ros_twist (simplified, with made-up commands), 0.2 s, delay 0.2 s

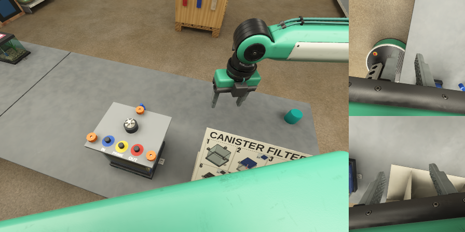R 415 -240 226, -1 0 -100, -12 -99 0, 74. L 401 503 317, -1 0 -100, 88 -48 -1, 28. Base. Camera 124 -13 636, 55 -11 -83, -19 -98 0

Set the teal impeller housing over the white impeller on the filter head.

right_twist: {linear: {x: 0.004, y: -0.271, z: -0.067}, angular: {x: 0.01, y: -0.04, z: 0.12}}
right_gripper: {position: 0.074}
left_twist: {linear: {x: -0.001, y: -0.002, z: 0.001}, angular: {x: 0.00, y: 0.00, z: 0.00}}
left_gripper: {position: 0.028}
cmd_vel: {linear: {x: 0.000, y: 0.000}, angular: {z: 0.00}}
